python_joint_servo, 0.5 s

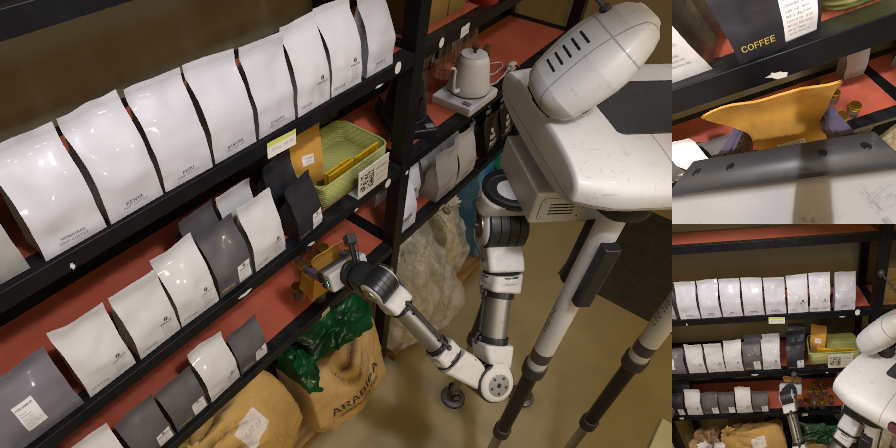R joints -90 38 77 139 -78 -72 19, 654 -41 1010, 54 -72 -43, -80 -60 0, 77. Torso joints 674. Camera 673 813 1954, -5 -72 -69, -100 6 0
arm.servo_j([-1.562, 0.661, 1.345, 2.419, -1.364, -1.259, 0.326])
arm.gripper.move(0.077)
torso.move(0.674)

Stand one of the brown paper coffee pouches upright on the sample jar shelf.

arm.servo_j([-1.449, 0.552, 1.444, 2.160, -1.139, -1.090, 0.448])
arm.gripper.move(0.076)
